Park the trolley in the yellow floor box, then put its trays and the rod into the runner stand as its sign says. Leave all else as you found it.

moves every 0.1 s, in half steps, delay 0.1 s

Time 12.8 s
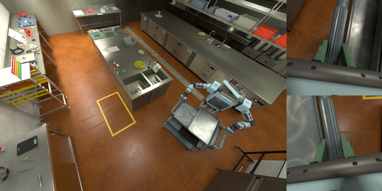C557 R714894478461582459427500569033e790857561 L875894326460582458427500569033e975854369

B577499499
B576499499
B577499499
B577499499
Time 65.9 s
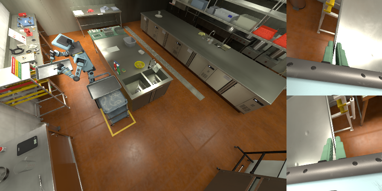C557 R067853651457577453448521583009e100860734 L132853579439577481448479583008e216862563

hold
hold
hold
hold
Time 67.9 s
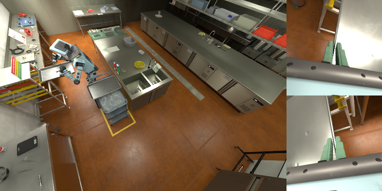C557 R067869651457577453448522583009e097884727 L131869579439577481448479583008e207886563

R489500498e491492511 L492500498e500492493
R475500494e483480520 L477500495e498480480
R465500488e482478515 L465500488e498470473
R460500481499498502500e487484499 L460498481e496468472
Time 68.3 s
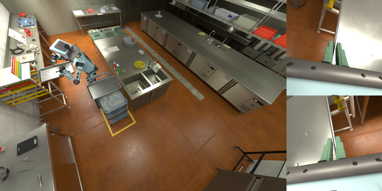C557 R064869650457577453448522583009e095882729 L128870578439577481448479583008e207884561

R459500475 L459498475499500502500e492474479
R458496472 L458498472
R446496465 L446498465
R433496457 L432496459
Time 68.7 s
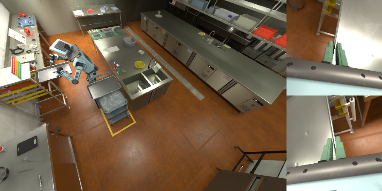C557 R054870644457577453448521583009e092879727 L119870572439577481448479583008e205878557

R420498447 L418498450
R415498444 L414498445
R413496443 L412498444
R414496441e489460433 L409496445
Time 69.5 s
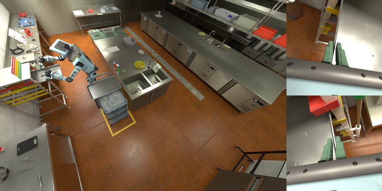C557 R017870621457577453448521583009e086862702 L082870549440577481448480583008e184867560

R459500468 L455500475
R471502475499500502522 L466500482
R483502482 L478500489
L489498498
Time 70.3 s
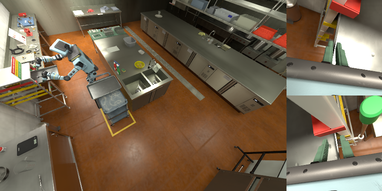C557 R008871615456577453448521583031e086850691 L072871542439577481448480583008e175861562

R539466512502498501500 L454498472
R564480513503496502494 L448498473
R586492512504494505500 L455500477
R599498514504494505496 L466500482
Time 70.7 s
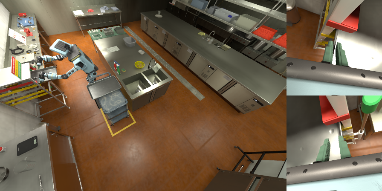C557 R019864617456576453446519582023e086855696 L063871536439577482449480583009e168854565

R605500512506494506500 L480500490
R604500509506494506495e512542526
R604502509506494506500 L496498500
R605502512506492506496
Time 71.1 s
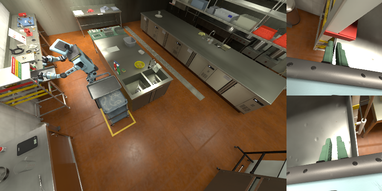C557 R041864619454576454442513580014e088867702 L059872535439577481449480583008e164849568

R607500513506492506500
R608502511506494506500
R604502509506494506500
R604500509506494506491
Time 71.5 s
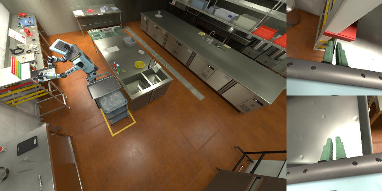C557 R064864622452575454437507577009e092873704 L059872535439577481449480583008e164849568

R604502509506494506500
R604504509506492506500
R582516508503494507500
R555534503500496507500e515522509
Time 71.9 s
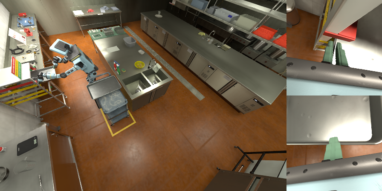C557 R086865624451574454433501574000e096877701 L059872535439577481449480583008e164849568

R524552498496498507500e513526529
R501562494494500506500
R482548487495500504500
R469522481
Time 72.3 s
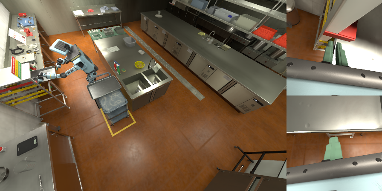C557 R090876623448570452433500574000e099883706 L059872535439577481449480583008e164849568

R474506484
hold
R498498499499500502500
hold
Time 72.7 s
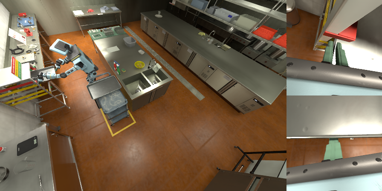C557 R086878621447570452432500574000e099884708 L059871534439577481448479583008e164849568

L500502500500500500526
R493498496
R484496488499500502500
R472496481496500502500 L510492506
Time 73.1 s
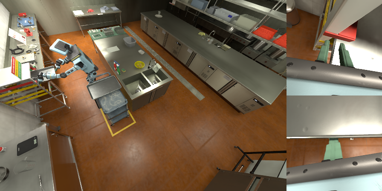C557 R085878620447570451432500574000e099884708 L059871535439577481448479583032e164849568

R460498473495502504500 L524478515
R448498466494502506500 L539466524
R438498460494500506500 L553458532e539524470
R428500454494500506500 L567468540
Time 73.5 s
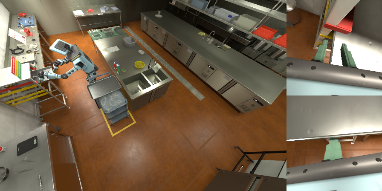C557 R076877614445566450433500574000e098882706 L066866539439577481448479583034e168853565

R417500447493500508500e485476482 L582486550
R414500445492500509500e485474479 L590506557
R410498443492500509500 L594510557
R413498443492500509500 L594512557
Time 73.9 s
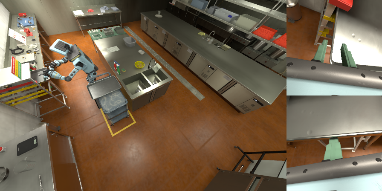C557 R058877603441561447433500574000e095877702 L083863550439576481448480583034e180862559

R411500442492500509500 L596514558501498498500
R412500444493500508500 L595516560
R412500444493500508500 L593516559
R420498447493498508500 L588514556e555526494
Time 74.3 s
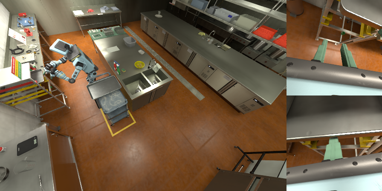C557 R039877591438555444433500574000e095871693 L104866563439577480447479583034e193872557

R432500454494498506500 L582512550e551514489
R446500465495500504500 L565510539e546498481
R460502473 L549510532e535494484
R469500481499500502500 L529506518e520496491
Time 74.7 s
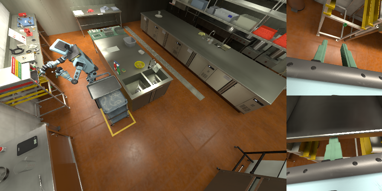C557 R026877582436550442433500574000e095861683 L120868573439576480447480582034e204876555

R478500487 L512504507
R488500493
hold
hold
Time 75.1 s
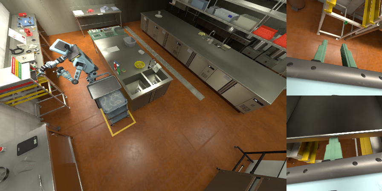C557 R022877580436550442433500574000e096856678 L123869574439577480447479582034e207875554

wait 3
R501500498
R500500496 L501500498
hold
hold
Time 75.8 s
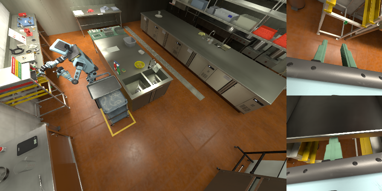C557 R022877580436550442433500574000e096856678 L123868574439577480447479582034e207875554

hold
R524500515
R550500530
R563502547e487560567
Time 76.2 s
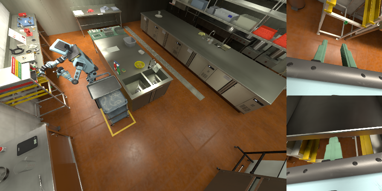C557 R025877581436550442432500574000e096858679 L123869574439577481447479582034e207875553

R566496561500502496500e489554573
R566496573502504489510e490548574
R561496581501504487509
R552492583502504485508
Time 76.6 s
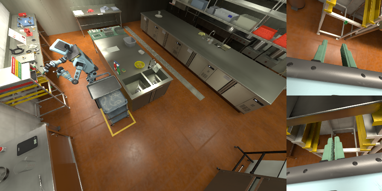C557 R040876595437553443434503575010e094870694 L123869574439577481447479582034e207875554

R551490589504504481500
R551488594504506481506
R550490596504506481500
R551490597504506481505e495512562
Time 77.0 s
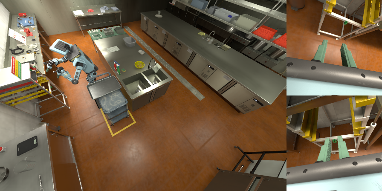C557 R051873614442561446437509577018e093876708 L123869574439577481447479583034e207875553

R551488597504506481500e496508561
R551488597505506480505e501506557
R552490595504506479500e503506553
R552488595504506479506
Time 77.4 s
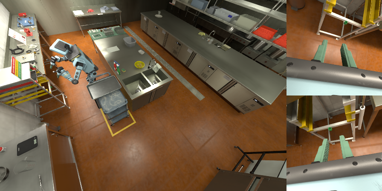C557 R062870634449570450442516580028e092879721 L123868574439577481447479583034e207875554

R552490595504506481500e499498560
R544490583505506484500e490480562
R524496545e491482539
hold
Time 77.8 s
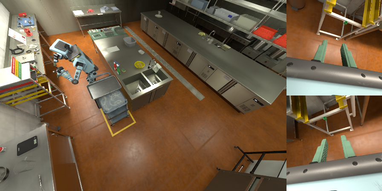C557 R072868652456576453448521583034e092878734 L123868574439577481447479583034e207875553

R500502500
hold
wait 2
R499500502
hold
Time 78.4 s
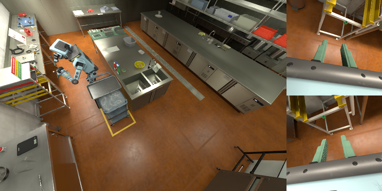C557 R072868653456577453448521583034e091877735 L123869574439577480447479582034e207875554

hold
R500498500
R500486500e504494498 L500486500e497494505
R500466500497500501500e510478495 L500466500499500502500e497480512
R500446500498500503500e516460496 L500446500498500503500e501462517
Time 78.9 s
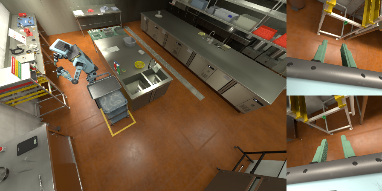C557 R072866653456577453448521583034e092876735 L123866574439577480447479582034e206875554

R502442501e518452497 L500442500e505454519
R502442501499500502500e520448498 L502442501499500502500e505452522
R500456500e524456503 L502456501e513458522
R500472500501500498500e529462506 L500472500501500498500e518464525
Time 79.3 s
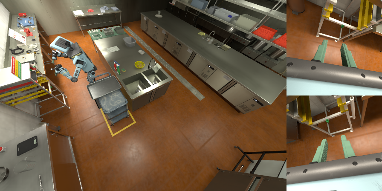C557 R073853653455575452447521582034e095866734 L123853574437575479448479583034e207865558

R500492500502500497500e536470510 L498492499502500497500e525472529
R499512497503500495500e528490508 L498512499503500495500e517492522
Re512504500
R500512500
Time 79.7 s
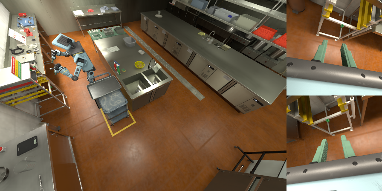C557 R072852653457577453448521583034e101860736 L123853574440577481447479582034e211859563

L500490500
hold
B500500501
B501500505
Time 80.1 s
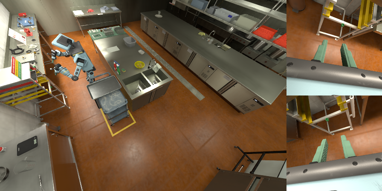C557 R072852653457577453448521583034e101861735 L123852574440577481447479583034e210860563

B502499511
B504498519
B506497527
B508497534
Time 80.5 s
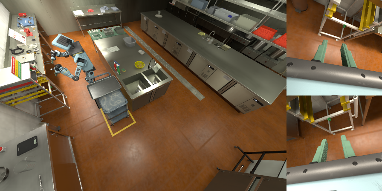C557 R073852647459577451445521581034e099861732 L126852571440577478444479580034e213860563

B509497540
B511496547
B512496553
B513495558
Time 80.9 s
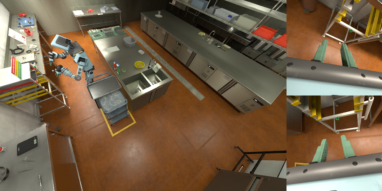C557 R073852630465577447435521573034e089861718 L136852561444577471434479572034e223860565

B514495563
R500498500 B515495569
B516495572
B517494576
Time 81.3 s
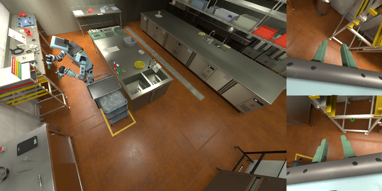C557 R079852604476577441422521559034e078861695 L154852549450577460421479558034e238860569

B518494579
B519494581
B519494583
B519494583
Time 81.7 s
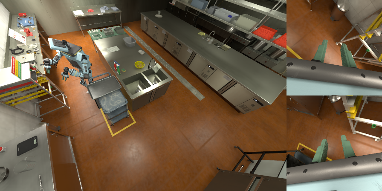C557 R093852574491577437410521538034e070861663 L179852538461577450410479538034e255860578

B519494584
B519494585
B518494583
B518494582
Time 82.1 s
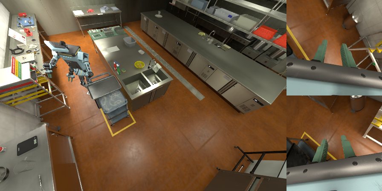C557 R115852547507577437403521514034e070861627 L207852534475577441403479514034e271860592

B518494579
B517494576
B516494572
B516494569
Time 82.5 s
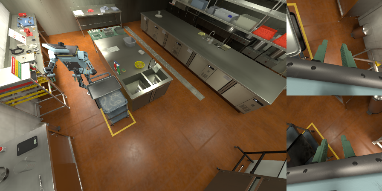C557 R140852528522577440403521491034e079861595 L233852537490577437403479491034e282860609

B515495565
B513496559
B512496554
B510496548
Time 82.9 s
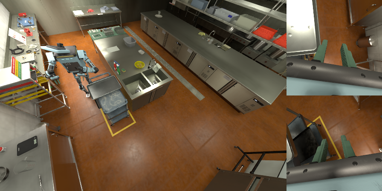C557 R164852517533577446406521473034e091861570 L254852544502577436406479472034e288860624

B509496541
B508497535
B506498528
B504498520
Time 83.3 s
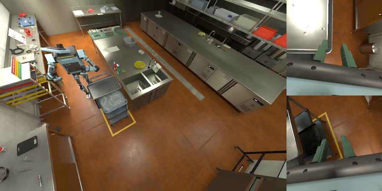C557 R180852513539577450410521462034e102861556 L265852550510577437410479461034e290860634

B503499513
B502499506
B502499503
B503497505
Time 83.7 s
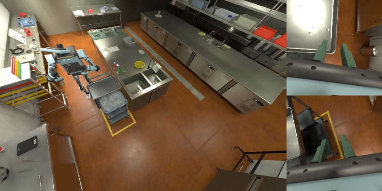C557 R184852512541577451411521459034e106861551 L269852552512577437412479458034e290860638

B505494509
B509490514
B512487518
B514484522
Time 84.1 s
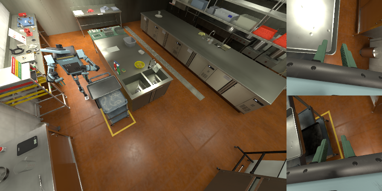C557 R187852509543577452413521456034e107861546 L270852552514577438413479455034e289860638

B516482526
B519480530
B522477534
B524475537
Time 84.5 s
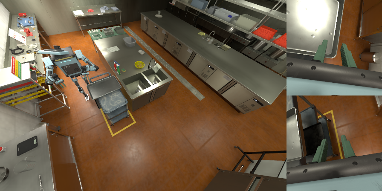C557 R194852500546577456417521449034e111861532 L273852550519577439417479448034e285860637

B526473540
B528471543
B530469545
B531468548
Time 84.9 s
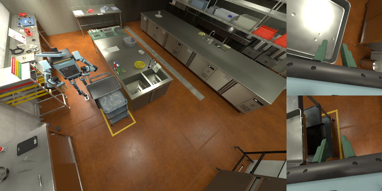C557 R206852488551577462424521439034e120861510 L278852547526577442424479438034e280860635

B533467550
B534465552
B535464553
B536463556
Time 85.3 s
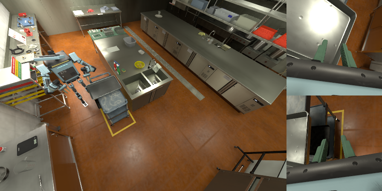C557 R223852475556577470434521428034e134861484 L286852544535577447434479427034e274860632

B537463557
B538463557
B537463556
B537462556
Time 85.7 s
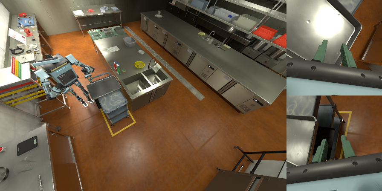C557 R244852464561577481447521418034e155861458 L294852543543577453448479417034e267860628

B537462557
B537463556
B536464554
B535465553
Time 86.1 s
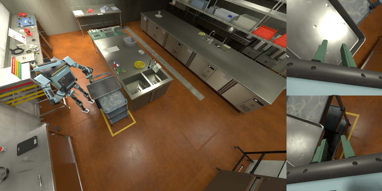C557 R267852457563577491462521410034e179861436 L302852543551577461463479410034e261860622

B533466551
B532467549
B531468547
B529470545
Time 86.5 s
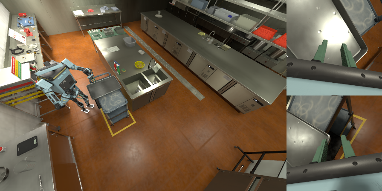C557 R288852454564577501476521405034e205861419 L310852545556577470477479405034e257860616

B527472542
B525474539
B523475536
B521478532
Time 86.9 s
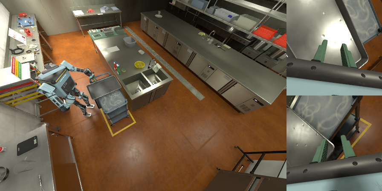C557 R305852454563577509488521403034e228861409 L316852547559577477489479403034e254860611

B519480529
B516483525
B513486521
B510489517
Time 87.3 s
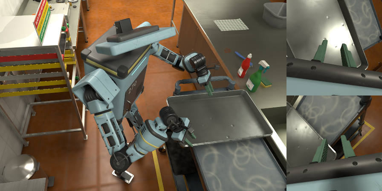C547 R567733389563577488458521412034e481742371 L607733473549577459458479412034e570741554

B507492512
B505494508
hold
B501497505
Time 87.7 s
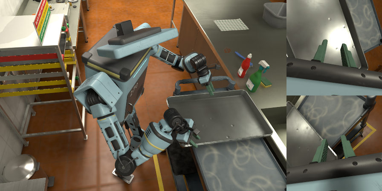C547 R571733388563577490461521411034e487742366 L608733474550577461461479410034e568741552

B502493515
B505487529
B507481543
B509476554
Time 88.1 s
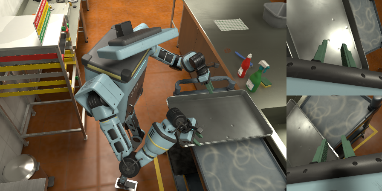C547 R576733390564577494466521408034e492742363 L608733478552577464467479408034e565741553

B511471563
B512468569
B513467573
B514467575
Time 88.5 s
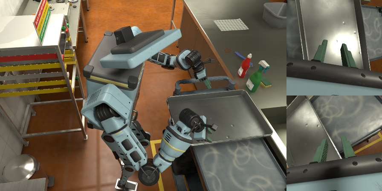C547 R592733397563577506484521403034e513742355 L606733490558577474485479403034e550741556

B513468574
B512470569
B511473561
B509476553
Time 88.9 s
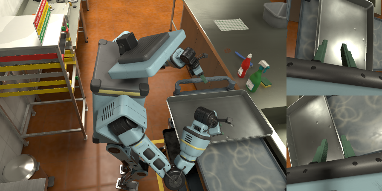C547 R607733409561577520505521402034e539742351 L601733502562577488506479402034e532741555

B506482541
B504488529
B502494515
hold
